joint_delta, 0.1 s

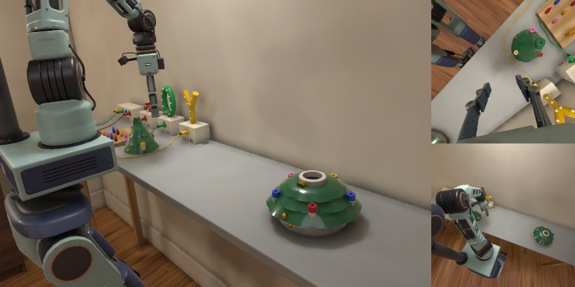R joints -66 14 -44 126 12 45 43, 358 158 176, 0 -1 -100, 48 88 -1, 68. Torso joints 381. Base. Camera -198 -901 438, 57 76 -32, 78 -62 -8

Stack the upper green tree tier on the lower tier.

R470531534453522518555500
